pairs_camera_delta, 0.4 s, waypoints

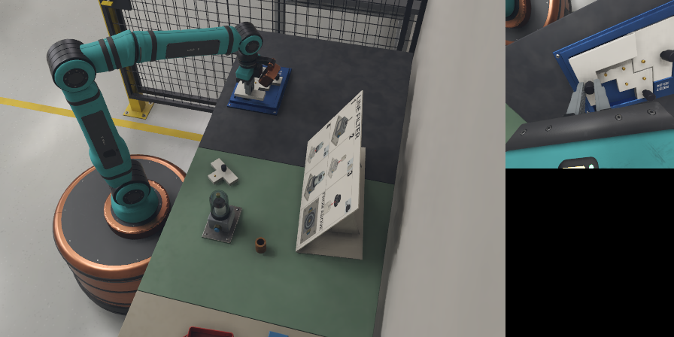R -10 -282 1941, 4 60 80, 39 -74 55, 17. Base. Camera 2285, -4 -60 -80

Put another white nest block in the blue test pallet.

position x=+0 y=+2 z=-1 rotation rx=+0.0 ry=+0.0 rz=+0.0 grip=-16 | base forward=+0 left=+0 turn_left=+0.0
